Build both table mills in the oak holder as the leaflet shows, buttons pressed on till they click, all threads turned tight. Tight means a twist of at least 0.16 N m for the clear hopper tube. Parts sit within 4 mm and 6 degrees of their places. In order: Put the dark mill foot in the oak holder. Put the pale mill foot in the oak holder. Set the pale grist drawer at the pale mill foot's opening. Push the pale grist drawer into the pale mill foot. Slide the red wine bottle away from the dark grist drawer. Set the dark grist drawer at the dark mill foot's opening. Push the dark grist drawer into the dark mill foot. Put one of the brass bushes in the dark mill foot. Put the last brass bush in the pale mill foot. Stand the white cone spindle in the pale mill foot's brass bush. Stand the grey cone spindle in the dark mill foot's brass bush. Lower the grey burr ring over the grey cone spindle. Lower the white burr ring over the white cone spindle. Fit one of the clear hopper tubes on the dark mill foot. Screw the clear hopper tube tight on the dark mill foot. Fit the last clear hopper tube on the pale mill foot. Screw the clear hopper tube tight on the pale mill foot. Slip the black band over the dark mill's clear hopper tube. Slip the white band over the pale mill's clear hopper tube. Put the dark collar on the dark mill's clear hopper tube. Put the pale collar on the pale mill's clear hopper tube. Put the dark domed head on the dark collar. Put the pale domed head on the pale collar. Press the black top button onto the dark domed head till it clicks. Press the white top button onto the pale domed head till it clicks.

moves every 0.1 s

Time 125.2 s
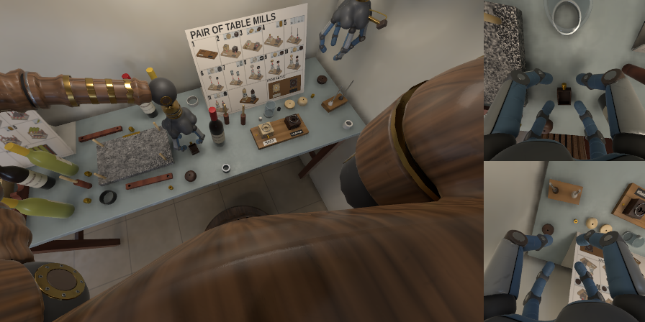C568 R600632433500600500400500506070t500455679i545500679m500545678r456500679e633534336 L439678350500600500529500596070t500545679i545500679m500455679r455500679e357564301

hold
hold
hold
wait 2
L500509499
L500518498500499500500
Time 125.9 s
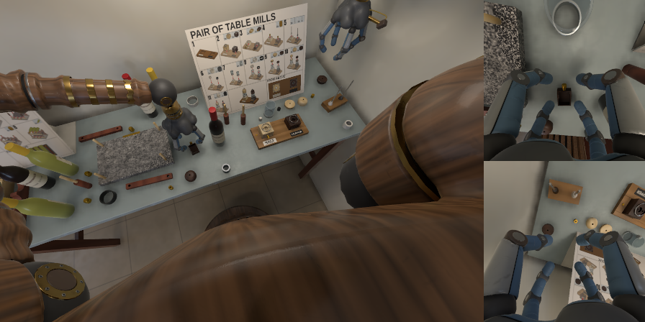C568 R600631433500600500400500506070t500455679i545500679m500545678r456500679e633534337 L439679350500600500529500596070t500545679i545500679m500455679r455500679e358565301

L500520498
L500515499e506509505
L499508499
hold
hold
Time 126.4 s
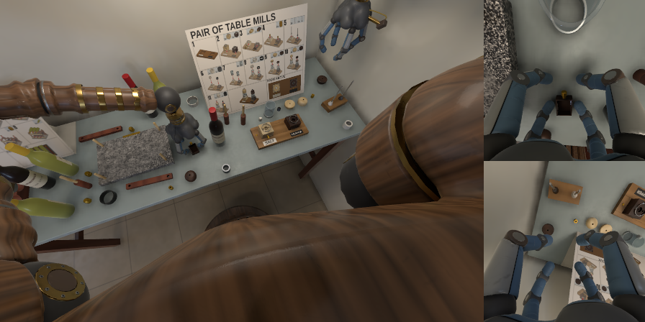C568 R600632433500600500400500506070t500455679i545500679m500545678r456500679e633534336 L439686350500600500529500596070t500545679i545500679m500455679r455500679e359569302

hold
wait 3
Lt500495500i493500500m500506500r505500500
Lt500489500i488500500m500512500r511500500
Lt500488500i488500499m500512499r512500500
Lt500498499i495500498m500504498r504500499
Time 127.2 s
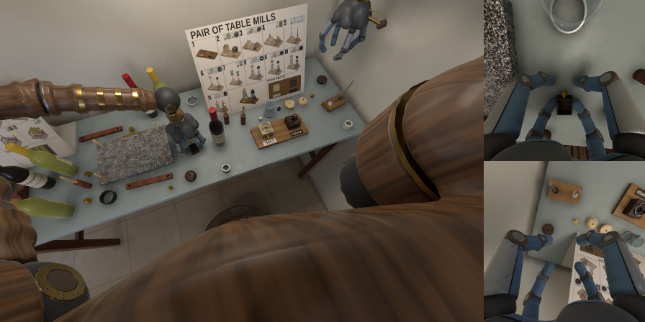C568 R600632433500600500400500506070t500455679i545500679m500545678r456500679e633534337 L439686350500600500529500596052t500535679i535500679m501463679r463500679e359569302

Lt500498498i494500497m499507497r506500497
Lt500496497i490500495m499511495r511499495
Lt500493497i489500495m499513494r513499494
Lm498511495r511498495
hold
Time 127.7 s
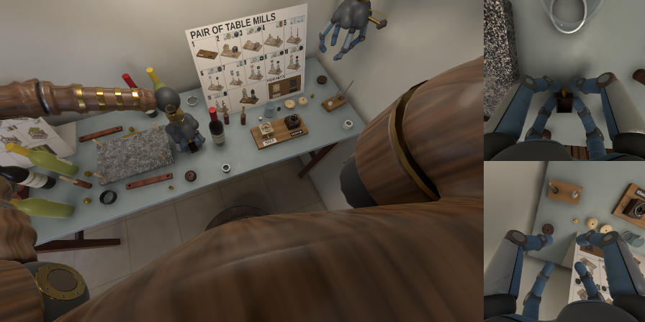C568 R600632433500600500400500506070t500455679i545500679m500545678r456500679e633534337 L439686350500600500529500596042t500530675i524500674m505469676r468504676e359569302

Li499500500
hold
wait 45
L500495498500498500500
L501490496500495500500
L503489493501490499500
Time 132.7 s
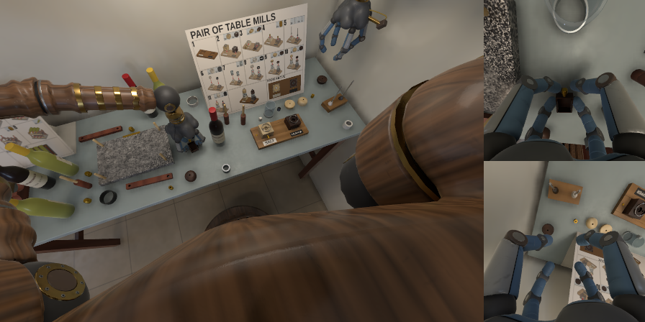C568 R600632433500600500400500506070t500455679i545500679m500545678r456500679e633534336 L440684349500600500525500597040t500529675i523500673m505469676r469505676e358568302

L506490489501485499500
L510491483501482500500
L515491479501481500500
L519491477501481499500e502504502
L521491475500482499500
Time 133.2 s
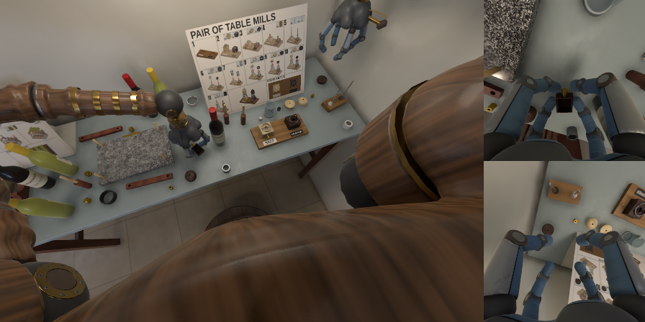C568 R600631433500600500400500506070t500455679i545500679m500545678r456500679e633534337 L446679341501600503492498600040t500529675i523500673m505469676r469505676e357569300

L523492475500482499500
L525493477500482499500
L527493481500482499500
L529493483500481499500
L530494486500481500500
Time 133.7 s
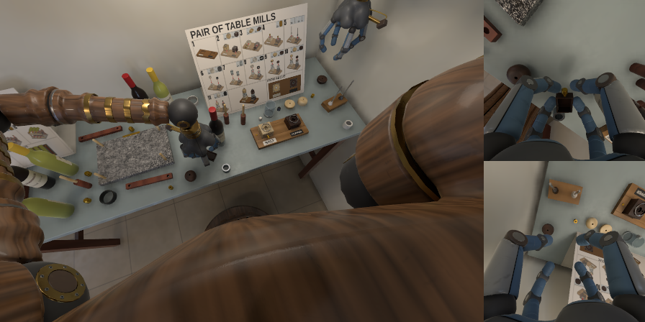C568 R600631433500600500400500506070t500455679i545500679m500545678r456500679e633533337 L461675330501600504458497591040t500529675i523500673m505469676r469505676e362575305

L531495488500482499500
L532495491500482499500e524515517
L533496493500482499500e527515518
L533497496500482499500e529514518
L534497498499482499500
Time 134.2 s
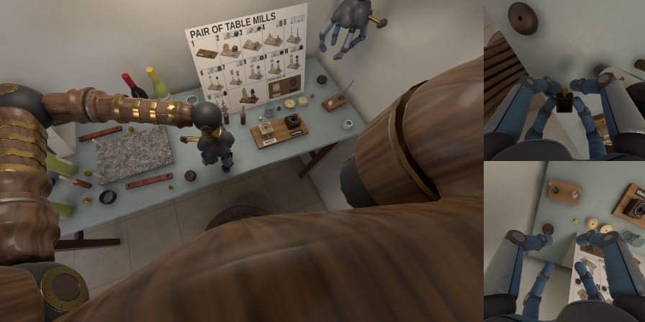C568 R600631433500600500400500506070t500455679i545500679m500545678r456500679e633533337 L479672326501600504429498570039t500529675i523500673m505469676r469505676e376583314

L536497501499481499500
L536498502500481499500
L536498503500482500500
L537498504500482499500
L538499506500482499500e537510513
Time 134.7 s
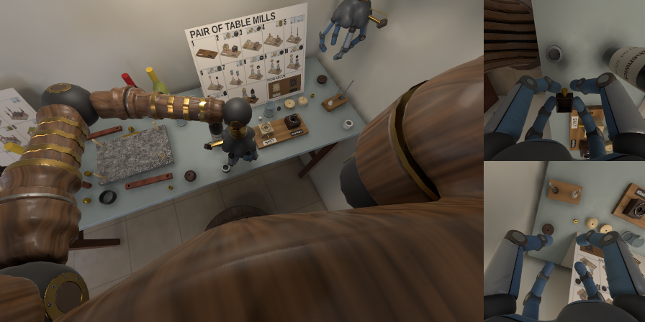C568 R600631433500600500400500507070t500455679i545500679m500545678r456500679e633533336 L499671328501600503409500540039t500529675i523500673m505469676r469505676e395592322

L537499507500482499500
L537499508500482499500
L537500508500481499500
L538500509500481499500e539507507
L537500510500482499500e539505506
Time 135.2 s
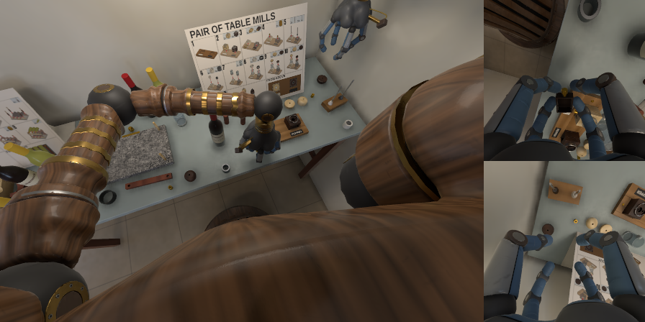C568 R599631433500600500400500506070t500455679i545500679m500545678r456500679e633533336 L520672333500600501400500505039t500529675i523500673m505469676r469505676e416597327

L536501510500482500500e538505505
L536501511500482499500e538506503
L535502512501482499500e536506501
L534502512501482499500e536504500
L533503511500482499500e535504499
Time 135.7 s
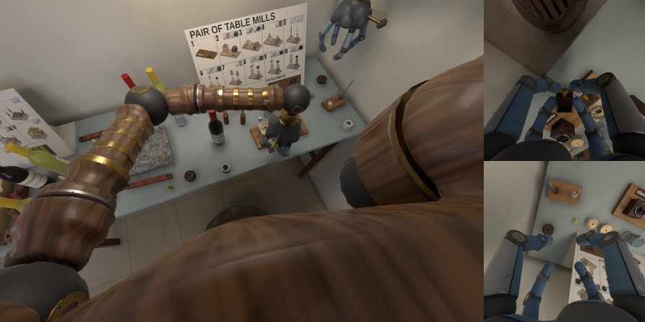C568 R599631433500600500400500506070t500455679i545500679m500545678r456500679e632533336 L540673340500600500404500471039t500529675i523500673m505469676r469505676e436599329

L532504512500481499500e535503498
L530504512500481500500e534502497
L529504512501482500500e534501496
L527505512501482499500e533501496
L525505511501482499500
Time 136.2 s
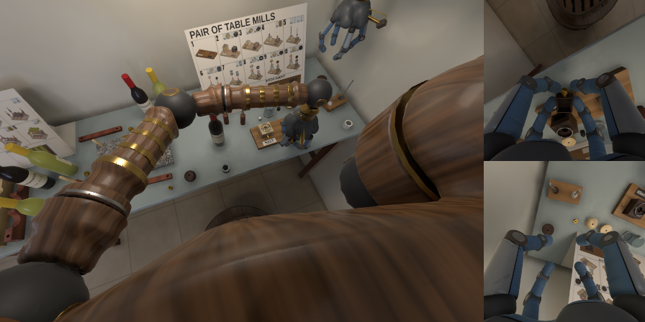C568 R599631433500600500400500506070t500455679i545500679m500545678r456500679e632533336 L555676346499600499419498442039t500529675i523500673m505469676r469505676e455600327

L521504510501483499500
L516504507500485500500
L510503505500488500500
L506502502501491499500
L504501501501494499500
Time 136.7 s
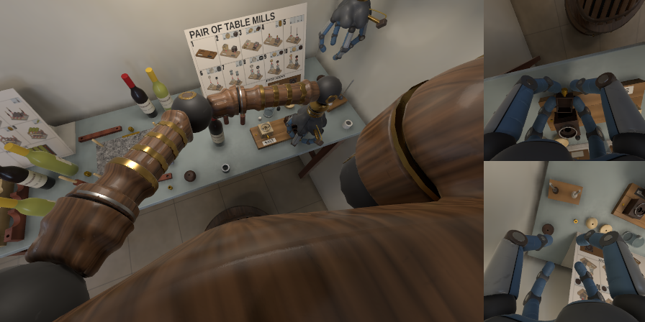C568 R599631433500600500400500506070t500455679i545500679m500545678r456500679e632533336 L565678351499600498440497420039t500529675i523500673m505469676r469505676e464601325

L503501501501494500500
L503501501500494500500
L503501500500495500500
L502500500
hold
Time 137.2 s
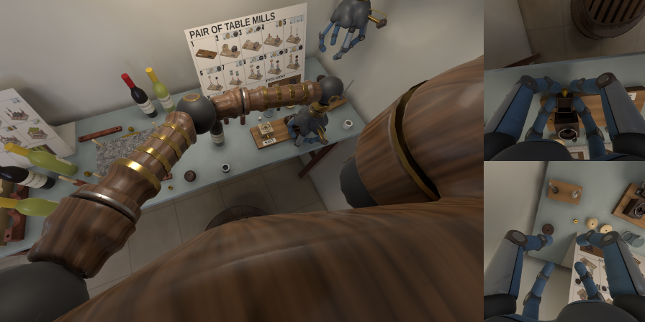C568 R599631433500600500400500506070t500455679i545500679m500545678r456500679e632533336 L567680351499600497447497415039t500529675i523500673m505469676r469505676e467602324

hold
hold
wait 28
L498499501501499500500
L497499503
L497499503
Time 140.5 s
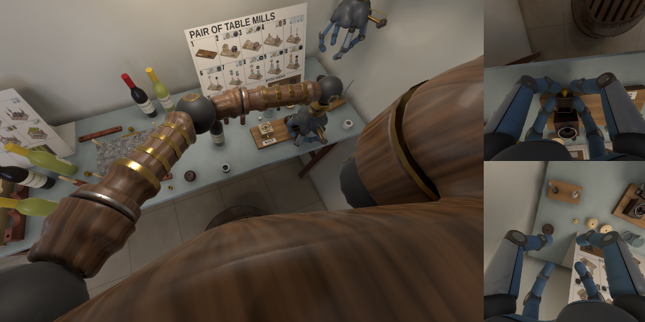C568 R599631433500600500400500506070t500455679i545500679m500545678r456500679e632533337 L566679353499600498448498415039t500529675i523500673m505469676r469505676e467602324

L497499503501499500500
L497499504
L497499504
L497498502
L497498499
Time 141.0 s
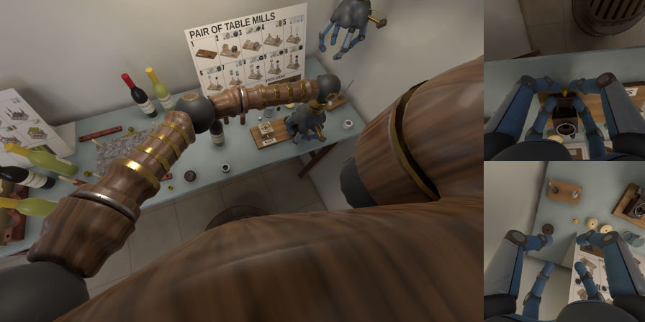C568 R599631433500600500400500506070t500455679i545500679m500545678r456500679e632533336 L565680355499600499449499414039t500529675i523500673m505469676r469505676e466601324

L499499498503497500500e502496501
L501501499507494501500
L502502500508492502500
L503503500507492502500
L502502501505495502500
